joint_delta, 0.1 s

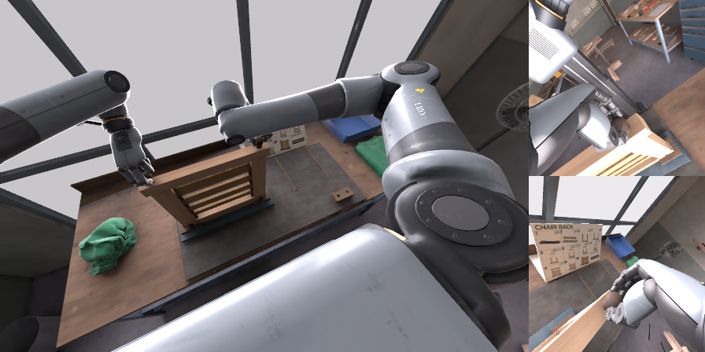R joints 74 61 -78 120 63 -109 142, 538 -195 445, 0 0 -100, 35 -94 0, 24, tips 17 25 123, 25 67 125, 6 65 124, -14 43 56. L joints 83 50 -78 82 122 -108 -129, 533 175 444, 1 -1 -100, 100 0 1, 25, tips 17 -26 123, 25 -67 124, 6 -67 125, -14 -43 56. Torso joints 927. Base. Head -24 55. Camera 116 -29 871, 52 -23 -82, -41 -91 0

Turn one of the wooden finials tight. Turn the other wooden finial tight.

R500501500500500501499503t500498500i500502500m500502500r500500500 L500500500500500500501502t500502500i500498500m500498500r500501501 B500500500
